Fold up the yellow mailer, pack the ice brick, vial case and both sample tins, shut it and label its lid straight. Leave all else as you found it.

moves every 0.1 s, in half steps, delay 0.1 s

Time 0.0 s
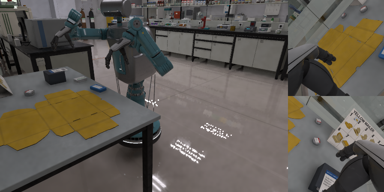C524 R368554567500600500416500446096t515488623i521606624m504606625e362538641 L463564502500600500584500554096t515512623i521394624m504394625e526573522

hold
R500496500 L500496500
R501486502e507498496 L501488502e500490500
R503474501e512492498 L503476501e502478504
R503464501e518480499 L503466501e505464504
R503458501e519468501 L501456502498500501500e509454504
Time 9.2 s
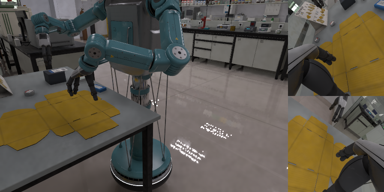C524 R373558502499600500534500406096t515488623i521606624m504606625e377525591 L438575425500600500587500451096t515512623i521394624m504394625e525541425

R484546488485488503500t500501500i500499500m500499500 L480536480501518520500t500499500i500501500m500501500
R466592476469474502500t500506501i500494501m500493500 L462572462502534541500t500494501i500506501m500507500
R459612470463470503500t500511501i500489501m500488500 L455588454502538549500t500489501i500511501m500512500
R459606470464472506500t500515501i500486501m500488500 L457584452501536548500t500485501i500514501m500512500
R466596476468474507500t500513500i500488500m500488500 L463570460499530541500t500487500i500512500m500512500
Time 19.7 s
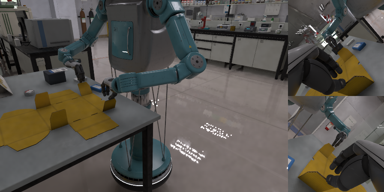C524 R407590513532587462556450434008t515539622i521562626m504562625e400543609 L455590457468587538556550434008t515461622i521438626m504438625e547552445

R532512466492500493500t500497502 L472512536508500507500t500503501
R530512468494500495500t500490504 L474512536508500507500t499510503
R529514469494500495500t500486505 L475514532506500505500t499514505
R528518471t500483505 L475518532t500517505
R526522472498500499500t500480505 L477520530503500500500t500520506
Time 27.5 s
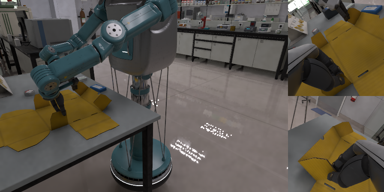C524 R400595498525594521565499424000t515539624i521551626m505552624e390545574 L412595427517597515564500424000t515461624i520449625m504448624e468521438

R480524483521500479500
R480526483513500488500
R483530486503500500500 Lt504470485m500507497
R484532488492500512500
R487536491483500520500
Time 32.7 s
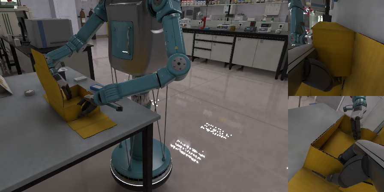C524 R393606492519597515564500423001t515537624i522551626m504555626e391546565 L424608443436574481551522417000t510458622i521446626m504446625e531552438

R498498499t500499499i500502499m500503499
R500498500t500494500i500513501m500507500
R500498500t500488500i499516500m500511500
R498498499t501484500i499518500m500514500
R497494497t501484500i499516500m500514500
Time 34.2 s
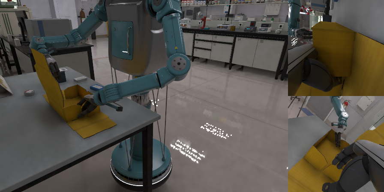C524 R372584510518597486563478425047t515516624i521578626m504578625e386539587 L424608443436574481550522417000t511458623i521446626m504446625e531552438

R460570547489502501500
R474566530494500500500
R488544514
R495516503
hold
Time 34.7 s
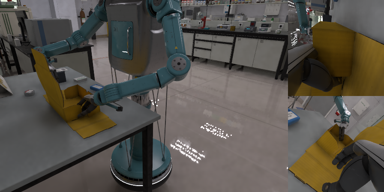C524 R365598519518596478562472427047t515516624i521578626m504578625e389542590 L424608443436574481551522417000t511458623i521446626m504446625e531552438

hold
R500522497
R501544496
R501546496
R501536496
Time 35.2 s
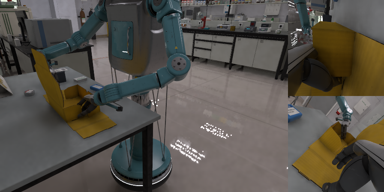C524 R365603519518596479562472427047t515516624i521578626m504578625e389543587 L424608443436574481551522417000t511458623i521446626m504446625e531552438

R504522493
R509508487
R512504484
R510504485
R508502491t500501501
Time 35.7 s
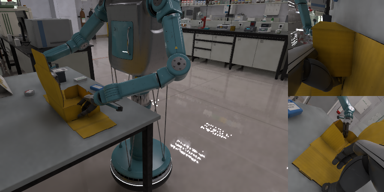C524 R366606516517596479563473427048t515514624i521578626m504578625e390544585 L424608443436574481551522417000t511458623i521446626m504446625e531552438

R505502494500500497500
R503500497498500496500
R503496497495500496500t500505500
R503482497491500492500
R501468496486500488500t501507500
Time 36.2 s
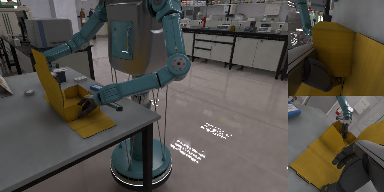C524 R367605516519596477562471427051t514512625i521578626m504578625e390545585 L424608443436574481550522417000t511458623i521446626m504446625e531552438

R502460494483500486500t501508499
R504460493483500486500t501510499
R508462488483500486500t501511499e497496503
R513464482483498486500t501512499e497500500
R518466476485498487500t501514499e503504497
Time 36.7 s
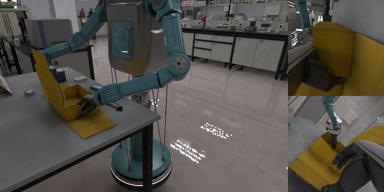C524 R368595515529589465557455432053t515510625i521578626m504578625e390544587 L424608443436574481551522417000t511458623i521447626m504446625e531552438

R518474476489498488500
R507496492t501515498
R490518512495500496500t501515498
R480528523
R478528526
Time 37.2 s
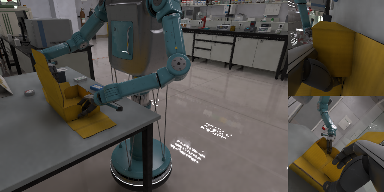C524 R368592515533585460555448435042t515520623i521578626m504578625e390544586 L424608443436574481551522417000t511458623i521446626m504446625e531552438

R476532524t501504500
R476536524t500493501
R485536514503500500500t499491502
R496534502503500503500t499492501
R505528491503500503500
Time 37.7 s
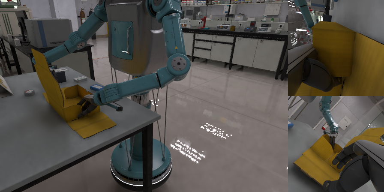C524 R364601520534585460555447435044t515519624i521578626m504578625e388543580 L424608443436574481551522417000t511458623i521446626m504446625e531552438

R512520484t500498500
R515508476
R519496472
R519466472502500501500
R518438476
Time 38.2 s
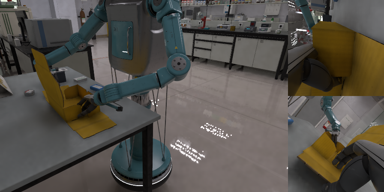C524 R368603515533586461556449435048t515515624i521578626m504578625e389545578 L424608443436574481550522417000t511458623i521446626m504446625e531552438

R521426476502500501500
R526430470e498492536
R530436462
R535440456t500502500
R539446452t501503500
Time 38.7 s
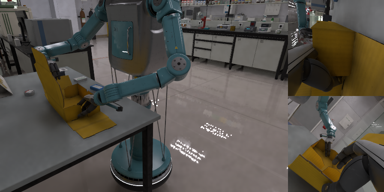C524 R374584507532587462556451434049t515514625i521578626m504578625e391544588 L424608443436574481550522417000t511458623i520446626m504446625e531552438

R543454447
R545466441t501504500
R548476438
R551488438t501503499
R549498440
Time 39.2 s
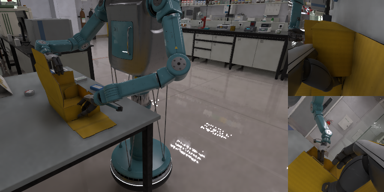C524 R387574493532587462556450434047t515516625i521578626m504578625e391545585 L424608443436574481551522417000t511458623i520446626m504446625e531552438

R547506443
R542510449
R525508468t500501500
R504504493
R474496528
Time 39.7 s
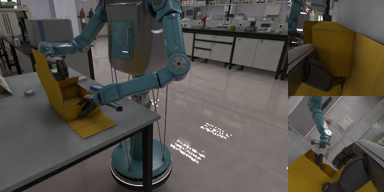C524 R397575481532587462556450434047t516516624i521578626m504578625e394549577 L424608443436574481551522417000t511458623i520446626m504446625e531552438

R449492556
R436498571t500500501e481478547
R435508573
R436520571
R437524570t499500500
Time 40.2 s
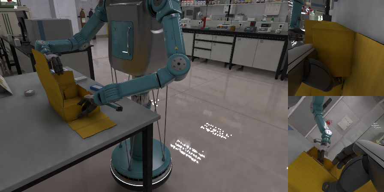C524 R383575497532586461556450434046t515517625i521578626m504578625e391545586 L424608443436574481551522417000t511458623i520446626m504446625e531552438

R439516571503500500500t500499500
R440504573503500503500
R437502573506500505500 L503520503
R441508568509500505500
R462508541
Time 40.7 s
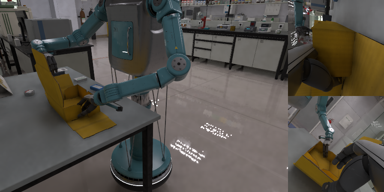C524 R367578517530588463557453433047t515516625i521578626m504578625e388540593 L424608443436574481551522417000t511458623i520446626m504446625e531552438

hold
R498502499502498501500
hold
hold
R498532499502502501500
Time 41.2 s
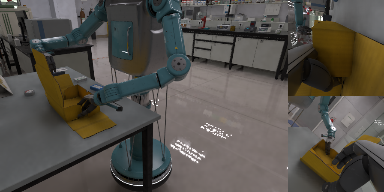C524 R364579521529589465558455432047t515516625i521578626m504578625e387538594 L424608443436574481551522417000t511458623i520446626m504446625e531552438

R501560498
R510564488502500501500
R522546474503500503500
R531514461506500505500e506506500
R539484452509500505500
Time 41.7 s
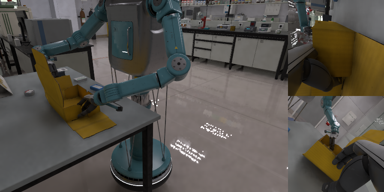C524 R367590518528590466558456431046t515516625i521578626m504577625e389542591 L424608443436574481551522417000t511458623i520446626m504446625e531552438

R543466447510500506500
R544466446512500510500m500502501
R545472444514500512500
R548480441515500513500
R549494440518500513500
